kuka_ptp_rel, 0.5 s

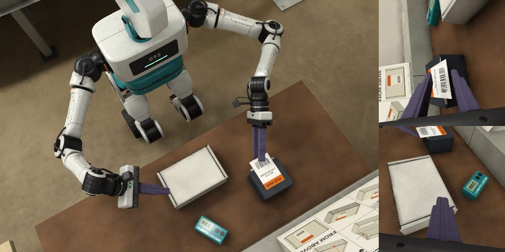R joints 77 42 -36 76 -87 91 -30, 606 -214 137, 36 64 -68, 87 -49 0, 0. L joints 73 49 -61 102 -121 47 -52, 662 137 88, 77 -46 -43, -48 2 -88, 38. Torso joints 200. Base. Camera 863 -195 1330, -33 13 -93, 50 86 -5

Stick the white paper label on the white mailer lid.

R: PTP_REL {A1 0.05, A2 0.00, A3 -0.01, A4 -0.07, A5 0.02, A6 0.03, A7 -0.02}
R: GRIP(0.1)
L: PTP_REL {A1 -0.16, A2 -0.09, A3 -0.01, A4 0.20, A5 -1.02, A6 0.04, A7 0.68}
L: GRIP(0.0)
